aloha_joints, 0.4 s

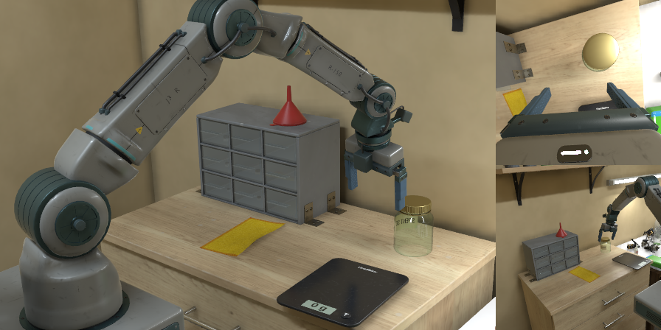R joints 13 46 -1 78 14 45 -17, 705 -126 138, 24 10 -97, -9 -99 -12, 110. Torso joints 566. Camera -473 -869 656, 70 65 -31, 67 -74 -4
[0.231, 0.795, -0.026, 1.362, 0.246, 0.789, -0.296, 1.00, 0.566]

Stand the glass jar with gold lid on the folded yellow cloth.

[0.183, 0.891, -0.134, 1.189, 0.175, 0.789, -0.182, 1.00, 0.566]
